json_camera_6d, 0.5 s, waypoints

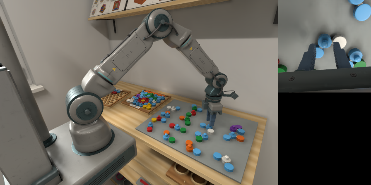R 358 144 746, 8 91 41, -9 42 -91, 32. Base. Camera 524, -9 -91 -41
{"arm": {"position": [0.358, 0.144, 0.746], "rotation": [0.993, -0.039, -0.114, -0.087, 0.416, -0.905], "gripper": 0.032}, "base": [0.000, 0.000, 0.000]}

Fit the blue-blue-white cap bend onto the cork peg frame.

{"arm": {"position": [0.360, 0.162, 0.753], "rotation": [0.993, -0.040, -0.113, -0.086, 0.415, -0.906], "gripper": 0.032}, "base": [0.001, 0.000, 0.000]}
